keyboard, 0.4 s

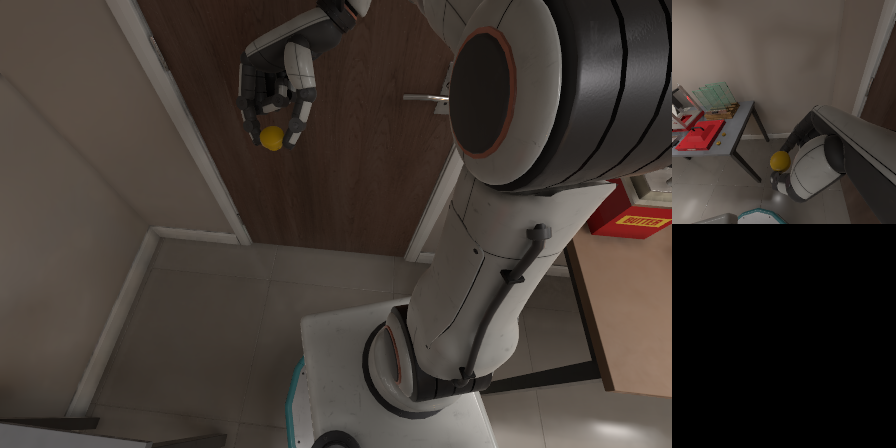R -104 398 397, -11 73 -68, -95 12 29, 19, tips 20 38 176, 22 93 178, 10 64 89, -15 61 79, -31 59 72. Base. Head -10 60. Camera 1548, 0 87 50, 100 0 0

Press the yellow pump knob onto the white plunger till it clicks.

> w1 x15 B -21 -9 -1.1
